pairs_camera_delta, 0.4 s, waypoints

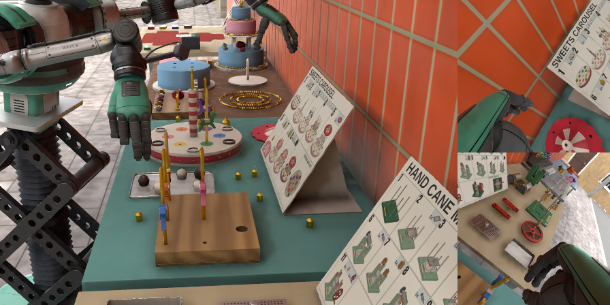R -163 -2 1016, 1 93 37, 14 36 -92, 8, tips 15 33 125, 23 57 126, 6 56 125, -10 40 66, -22 39 60. L 143 -328 1690, 0 93 37, -92 -14 37, 96, tips 15 12 123, 21 -106 124, 4 -106 125, -13 -107 122, -28 -104 102. Base. Camera 573, -1 -93 -37

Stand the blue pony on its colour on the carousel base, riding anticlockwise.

R: position x=+0 y=+0 z=+0 grip=+9 thumb thumb_x=-1 thumb_y=-10 thumb_z=+0 index index_x=-1 index_y=+0 index_z=+0 middle middle_x=+0 middle_y=+0 middle_z=+0 ring ring_x=+0 ring_y=+0 ring_z=+0 little little_x=+0 little_y=+0 little_z=-1 | L: position x=+0 y=+0 z=+0
